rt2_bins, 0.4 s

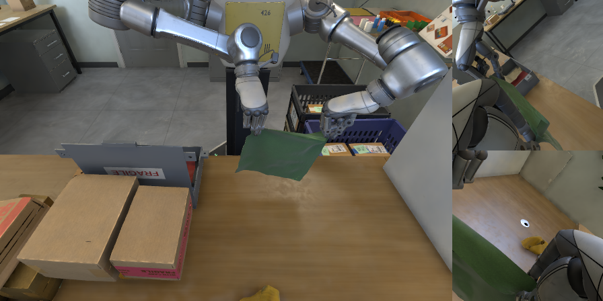R 577 -9 266, 0 0 -100, 98 19 0, 0, tips 17 43 133, 18 59 134, 7 49 68, -11 46 60. L 593 198 267, 0 0 -100, 24 97 0, 0, tips 17 -42 133, 18 -58 134, 7 -49 68, -11 -46 60. Base. Camera 1099 -71 682, -72 -3 -69, -3 100 -1

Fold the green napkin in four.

0 99 131 114 128 128 124 255 128 128 128 128 128 128 128 128 128 128 128 128 107 130 121 128 128 126 255 128 128 128 128 128 128 128 128 128 128 128 128 128 128 128
